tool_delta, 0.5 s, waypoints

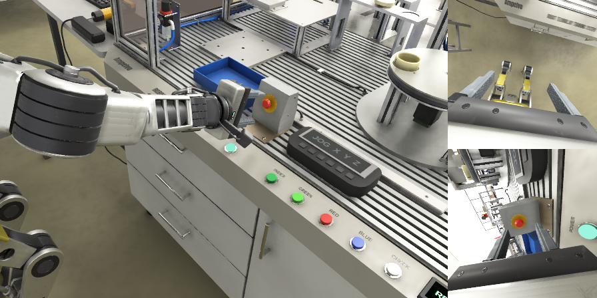R 93 478 705, 63 38 68, -26 93 -28, 53. L -362 241 815, 0 100 0, 67 0 -74, 110. Camera 1032, 4 65 76, 100 -6 0

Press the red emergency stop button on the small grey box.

R501493535500500500447 L500500500
